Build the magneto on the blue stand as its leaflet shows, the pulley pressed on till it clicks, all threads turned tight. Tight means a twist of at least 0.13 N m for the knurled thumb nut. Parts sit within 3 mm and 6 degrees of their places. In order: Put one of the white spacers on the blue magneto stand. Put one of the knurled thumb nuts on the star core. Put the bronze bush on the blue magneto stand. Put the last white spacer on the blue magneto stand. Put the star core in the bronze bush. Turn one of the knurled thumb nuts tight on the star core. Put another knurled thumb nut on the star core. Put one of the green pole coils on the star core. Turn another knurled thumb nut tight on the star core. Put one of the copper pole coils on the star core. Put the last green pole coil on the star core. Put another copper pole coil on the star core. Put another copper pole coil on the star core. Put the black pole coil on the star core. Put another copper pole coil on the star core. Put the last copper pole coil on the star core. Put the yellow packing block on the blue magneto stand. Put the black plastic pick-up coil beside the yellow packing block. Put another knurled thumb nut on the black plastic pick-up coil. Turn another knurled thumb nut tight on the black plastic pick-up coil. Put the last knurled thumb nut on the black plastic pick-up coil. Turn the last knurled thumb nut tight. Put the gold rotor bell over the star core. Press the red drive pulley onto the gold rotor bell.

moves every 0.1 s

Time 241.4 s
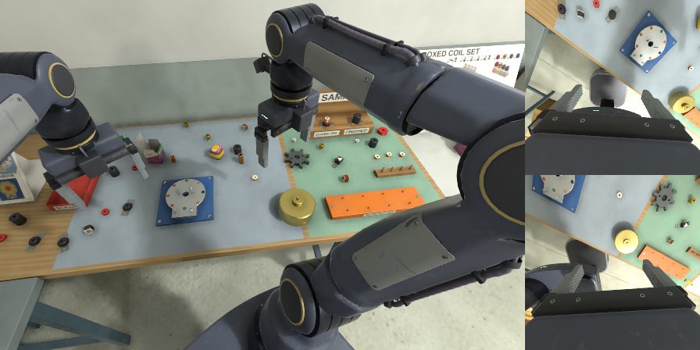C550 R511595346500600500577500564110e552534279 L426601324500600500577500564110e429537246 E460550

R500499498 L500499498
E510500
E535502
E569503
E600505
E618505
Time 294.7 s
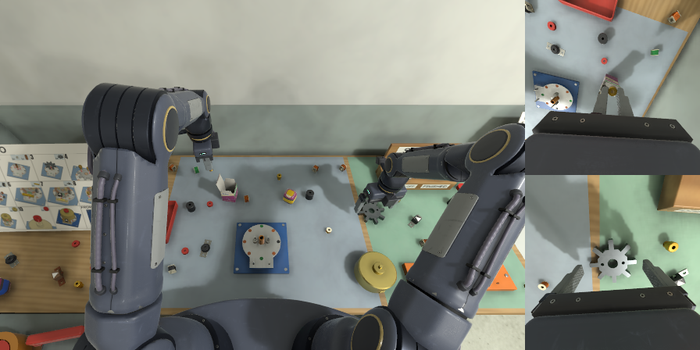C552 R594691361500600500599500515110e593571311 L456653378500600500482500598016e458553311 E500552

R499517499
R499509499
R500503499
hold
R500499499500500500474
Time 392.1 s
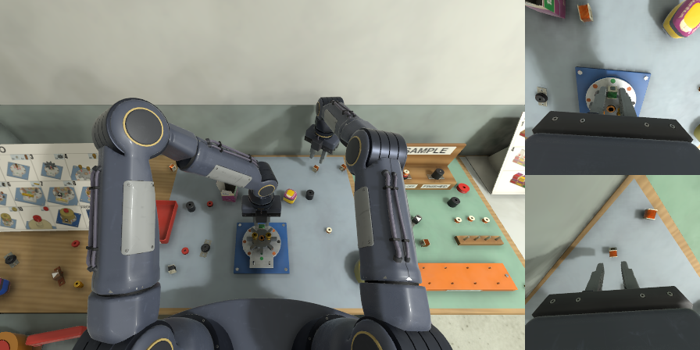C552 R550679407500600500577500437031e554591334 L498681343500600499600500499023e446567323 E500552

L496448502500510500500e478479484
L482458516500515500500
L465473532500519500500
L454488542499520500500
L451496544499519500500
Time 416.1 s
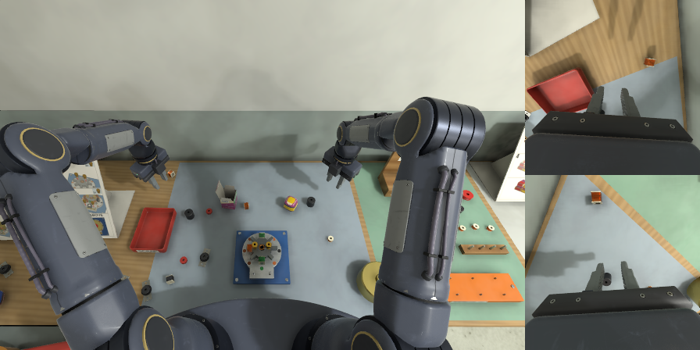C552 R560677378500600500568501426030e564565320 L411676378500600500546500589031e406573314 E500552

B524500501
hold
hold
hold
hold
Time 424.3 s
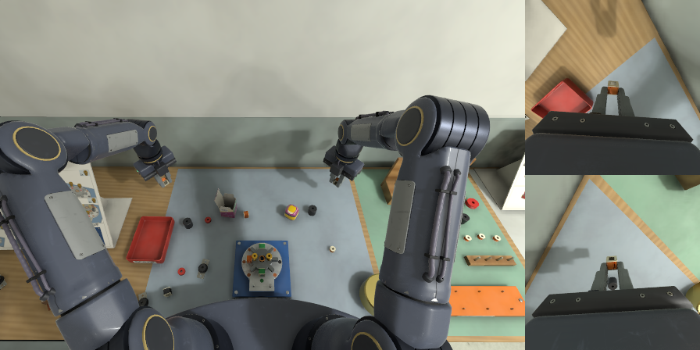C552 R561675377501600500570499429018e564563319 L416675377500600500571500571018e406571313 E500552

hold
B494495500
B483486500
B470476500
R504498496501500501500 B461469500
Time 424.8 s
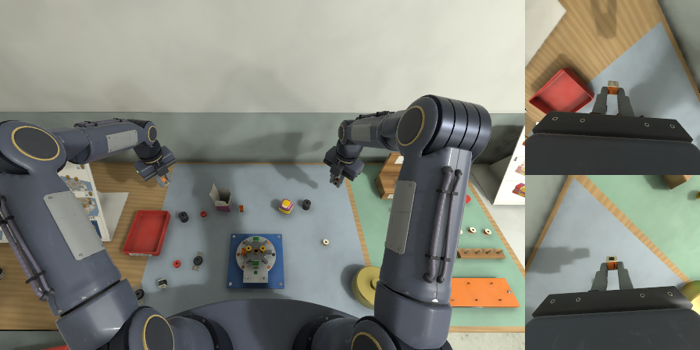C552 R562675376501600499570499429018e565563317 L417675376501600500571499571018e407571311 E500552

R502499498 B455465500
B455465500
B457466500
B465472500
B473479500
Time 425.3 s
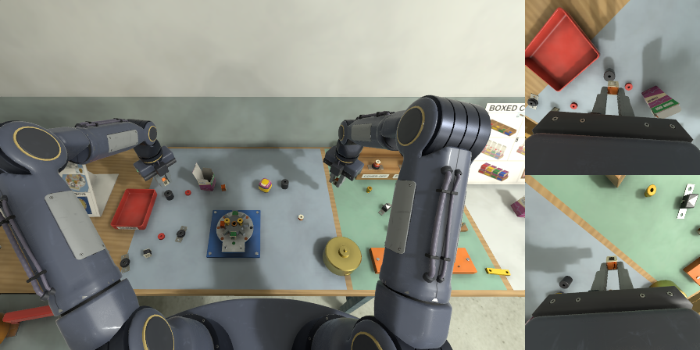C552 R561675377500600500570500429018e564563319 L416675377500600500571500571018e406571313 E500552

B486489500
hold
hold
hold
hold
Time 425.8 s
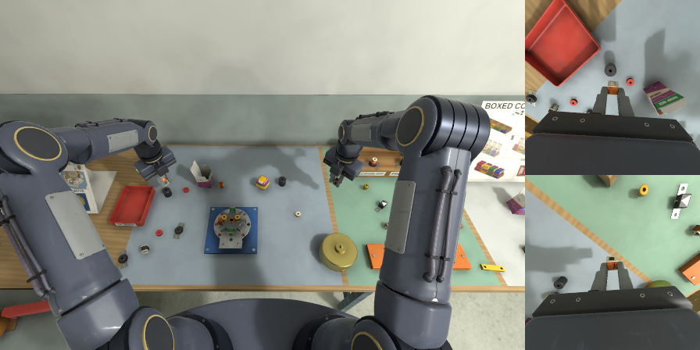C552 R561675377500600500570500429018e564563318 L416675377501600500571500571018e407571312 E500552

hold
hold
hold
L500499481
L503499463
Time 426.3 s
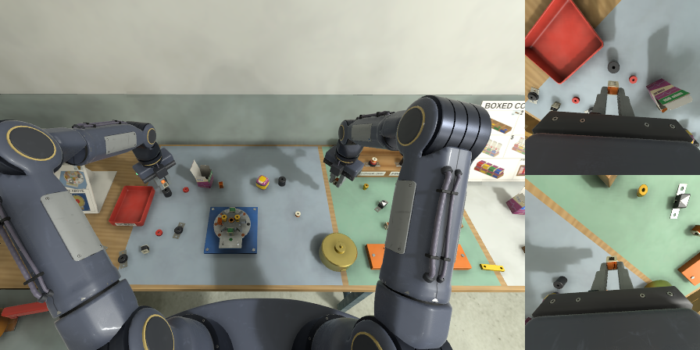C552 R561675377500600500570500429018e564563318 L416675372500600500571500571018e406570311 E500552

L515498454
L530499456
L544499464
L553499473e520488503
L558499476e524491507
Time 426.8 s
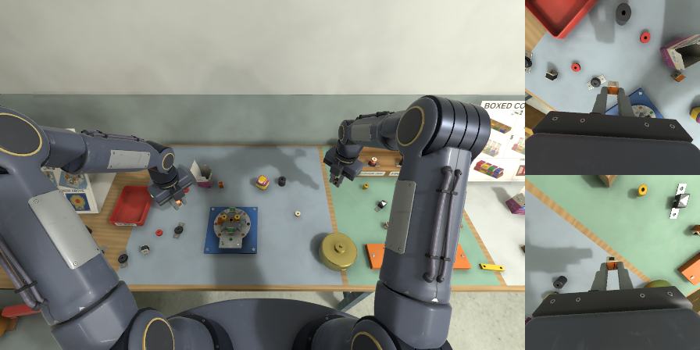C552 R561675377500600500570500429018e564563319 L436675354500600500571500571018e411558305 E500552

L558499476e527492508
L557499477e530493509
L557499477e532494510
L556500477e533496510
L557499477e536497509
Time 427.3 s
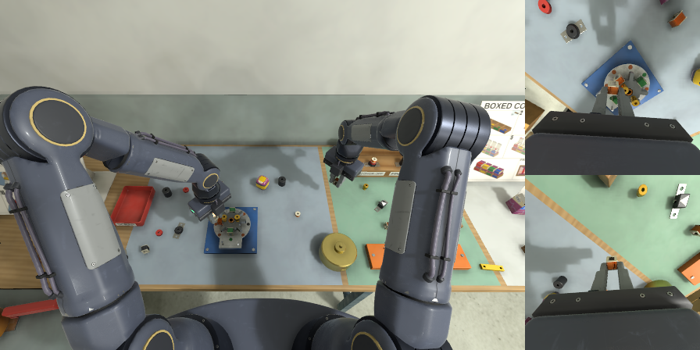C552 R561675377500600500570500429018e564563319 L465675342500600500571500571018e427554309 E500552

L556499477e537499508
L553501478
L540512482
L522523489
L508528495
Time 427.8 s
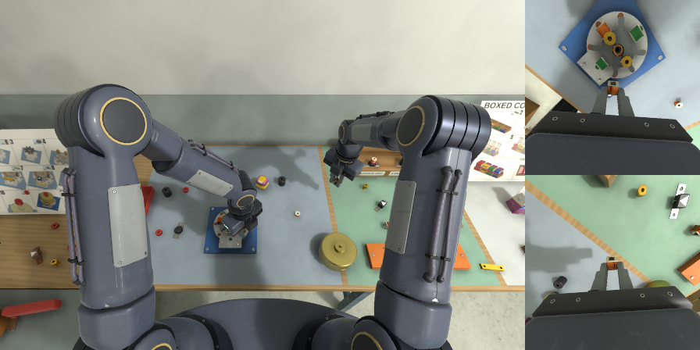C552 R561675377500600500570500429018e564563319 L485681334500600500571500571018e446556315 E500552

L502523498
L500514498
L499505499500501500500
hold
hold
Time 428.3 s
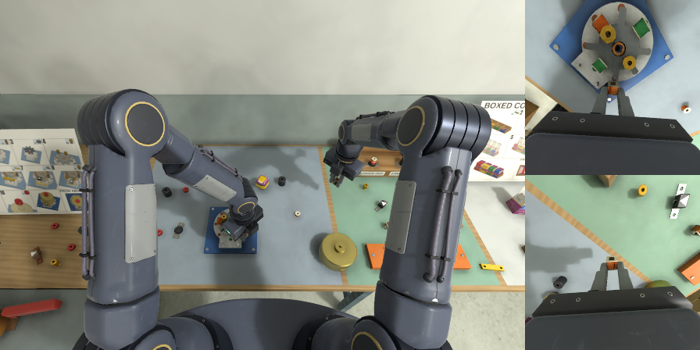C552 R561675377500600500570500429018e564563319 L486686334500600500571500570018e450560318 E500552

hold
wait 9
L500501501
L500503502
L498503503501499500500
L496501504
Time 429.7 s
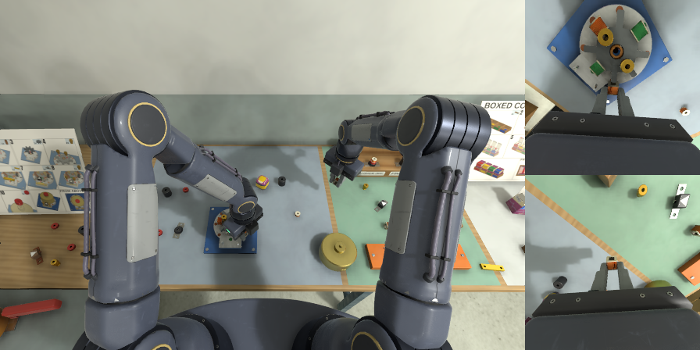C552 R561675377500600500570500429018e564563319 L485687335500600500571500571018e450560318 E500552

L496499503
L496499502
L497499501
L497499502
hold
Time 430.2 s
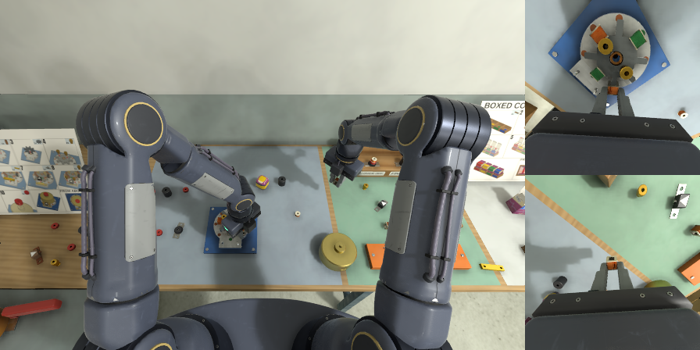C552 R561675377500600500570500429018e564563319 L484687336500600501571500571018e448560319 E500552

hold
L499499499
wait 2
L500500499
L498500501
L494500505
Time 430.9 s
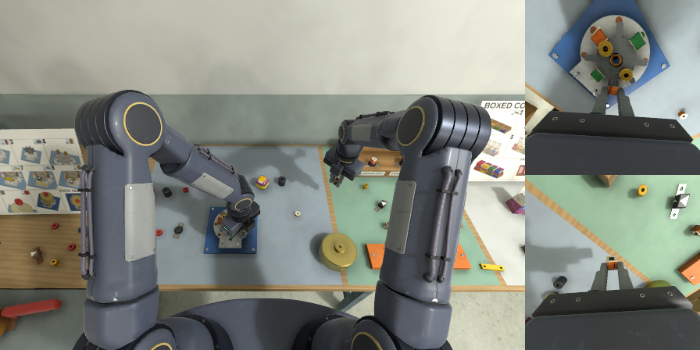C552 R561675377500600500570500429018e564563319 L483687337500600501571500571018e448561319 E500552

L492499506
L494499505
L496499502
L498500501
L498500501500500501500
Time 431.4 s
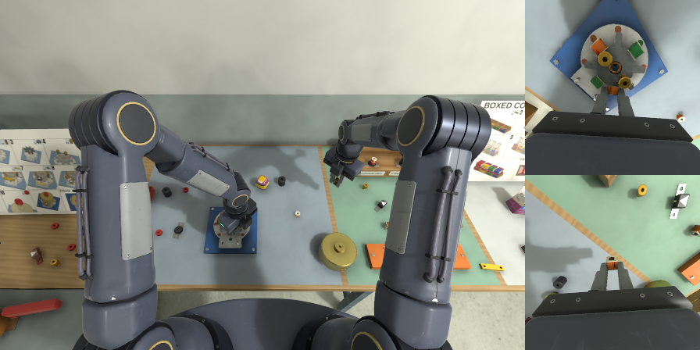C552 R561675377500600500570500429018e564563319 L481687339501600500571499571018e445561319 E500552

hold
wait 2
L499499500
R499499496 L499499500501500500510
R499499480 L499499499501500500505
R496498464 L499497499
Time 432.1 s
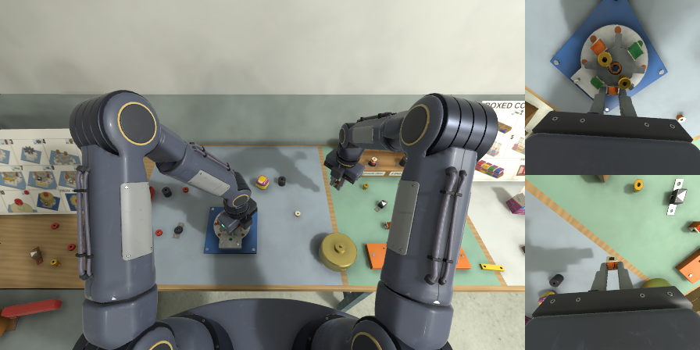C552 R561675374500600500570500429018e564561317 L481687339500600500571500571023e446561319 E500552

R481498457 L499487499
R464499460 L499475499500500500503e486488490
R449500468 L497462499500502500500e479482482
R441499477 L492456498500504500500e475479476
R439499482 L473469494500506500500e469482476
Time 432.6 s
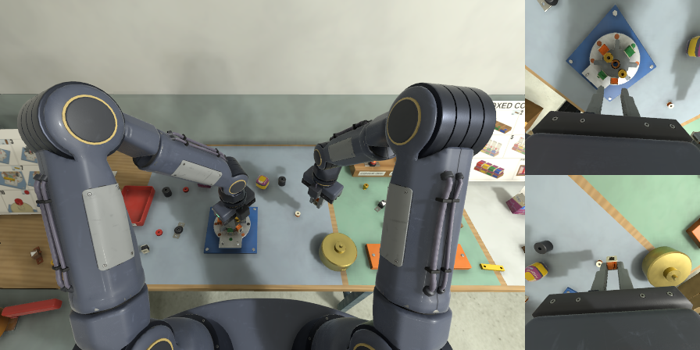C552 R542675356500600500570500429018e554553311 L480673339500600501573500569031e438553311 E500552

R439499483 L453487489500507500500e464488478
R438500483 L441497487499508500500
R437500483 L439499487499508500500
R439499483 L441500487500508500500
R439499483 L440500486500508501500
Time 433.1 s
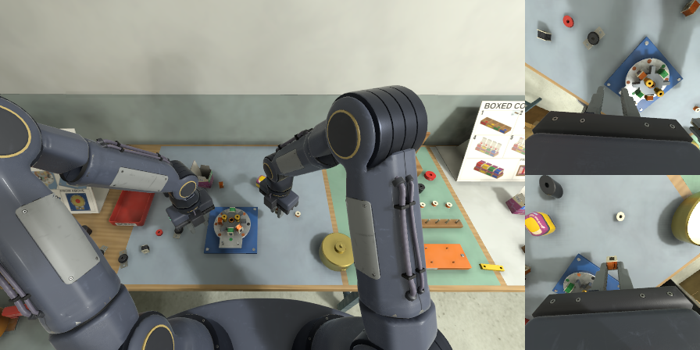C552 R507675347500600500570500429018e533552309 L449670333501600500582499557031e420548299 E500552

R439499483 L440499487500508501500
R440500483 L441499487500508501500
R440500483 L442499487500508500500
R440499483 L442500487500508500500e477501474
R441499483 L444503488500508501500e479504479
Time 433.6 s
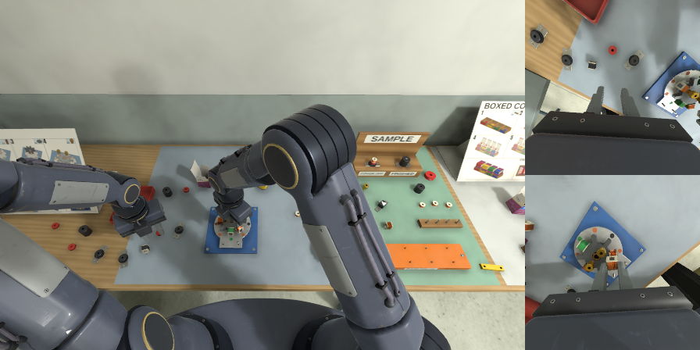C552 R475675339501600500570499429018e513556303 L418670326501600500590499544031e406547284 E500552

R444502484 L448508489500508501500
R463513489 L467518493500506501500
R481524494 L486526496
R496528498 L499519499
R500526499
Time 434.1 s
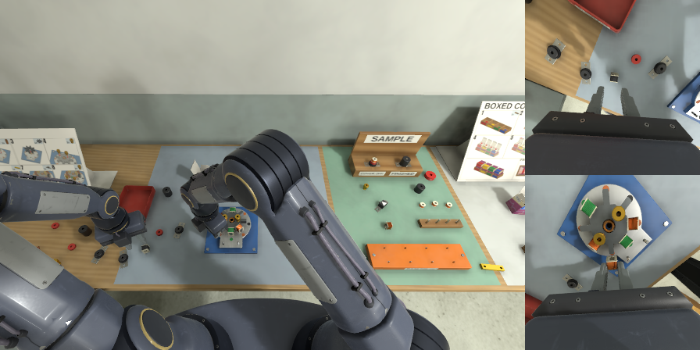C552 R461685335500600500570499429018e500565301 L406679324500600500592500538031e400552284 E500552

R501514499
R501505499
hold
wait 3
R502499499 L502499499
hold
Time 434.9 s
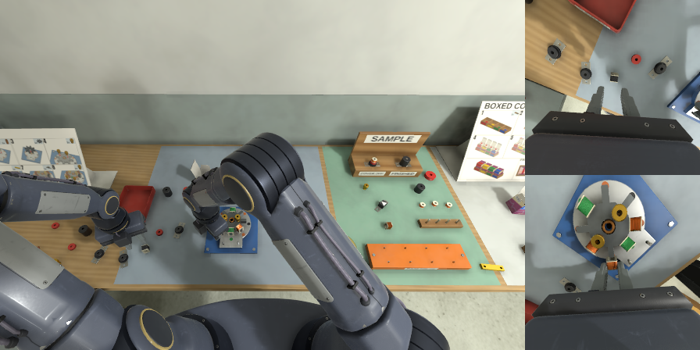C552 R461687335500600500570500429018e499568303 L406679324500600500592500538031e400552285 E500552

hold
R501499499
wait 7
R501499500501500500500
R502499501
R502499501
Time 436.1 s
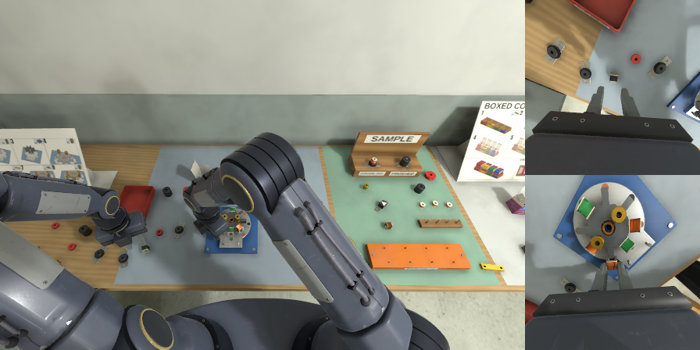C552 R462687336500600501570500429018e499567303 L406679324500600500592500538031e400552285 E500552

R503499501
R503499501
R504499502
R504499502
hold
